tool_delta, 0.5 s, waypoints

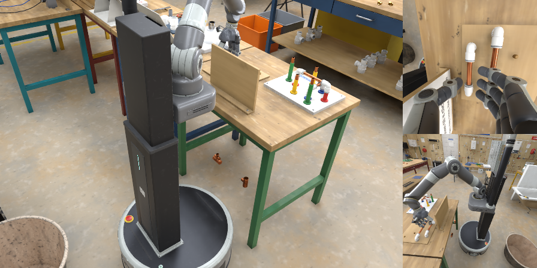R 144 823 1705, -12 99 -9, 80 15 58, 30, tips 0 -28 176, 30 26 178, 0 26 178, -30 25 178. Base. Camera 936, 1 62 79, 100 -2 0

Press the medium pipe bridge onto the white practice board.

R502499504500500500499t500500500i500500500m500500500r500500500 B500500500
